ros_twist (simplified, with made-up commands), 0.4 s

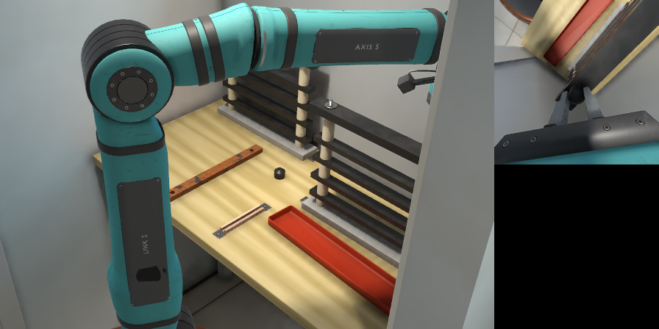R 540 -254 299, 0 0 -100, 61 79 0, 27. Camera -393 -704 945, 57 59 -57, 72 -69 0

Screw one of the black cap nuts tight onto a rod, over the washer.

twist: {linear: {x: 0.000, y: 0.002, z: 0.000}, angular: {x: -0.01, y: 0.00, z: -0.02}}
gripper: {position: 0.000}
